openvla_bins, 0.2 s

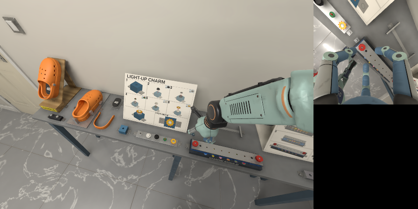R 210 139 634, 1 47 88, 100 -8 3, 50, tips 0 -33 146, 29 17 147, -28 17 147. Base. Camera 730, 0 -65 -76

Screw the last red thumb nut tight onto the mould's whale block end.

done
